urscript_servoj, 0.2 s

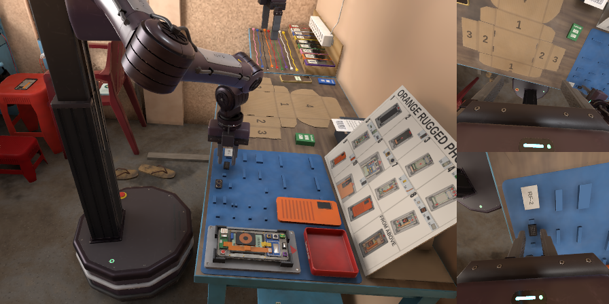R joints 54 69 -85 114 -68 -23 54, 344 -287 32, 0 0 -100, 97 -24 0, 28. L joints 118 9 -111 82 -79 30 161, 512 16 314, 0 0 -100, 0 -100 0, 110. Torso joints 796. Base. Camera 200 -1003 607, 16 78 -60, 99 -16 6
servoj([0.9338, 1.1981, -1.4809, 1.9957, -1.1826, -0.4093, 0.9506]) # right
rq_move(190) # right
servoj([2.0654, 0.1601, -1.9313, 1.4323, -1.3704, 0.5181, 2.8066]) # left
rq_move(0) # left
set_torso([0.796])
set_base([0.000, 0.000, 0.0000])

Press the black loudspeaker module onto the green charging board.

servoj([0.9319, 1.1973, -1.4819, 1.9923, -1.1789, -0.4094, 0.9438]) # right
servoj([2.0651, 0.1618, -1.9315, 1.4334, -1.3697, 0.5174, 2.8063]) # left
set_base([0.000, 0.000, 0.0004])
